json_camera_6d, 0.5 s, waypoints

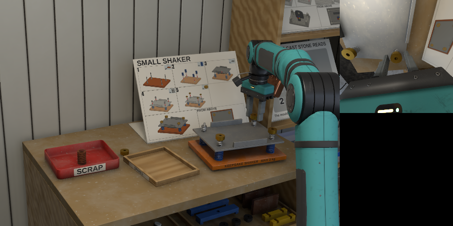R 294 7 1813, -4 93 36, -61 -31 73, 41. Camera 762, 3 -93 -36
{"arm": {"position": [0.294, 0.007, 1.813], "rotation": [-0.789, 0.196, -0.582, -0.613, -0.307, 0.728], "gripper": 0.041}}

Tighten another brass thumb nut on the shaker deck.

{"arm": {"position": [0.294, 0.007, 1.813], "rotation": [0.297, 0.356, -0.886, -0.954, 0.073, -0.291], "gripper": 0.041}}
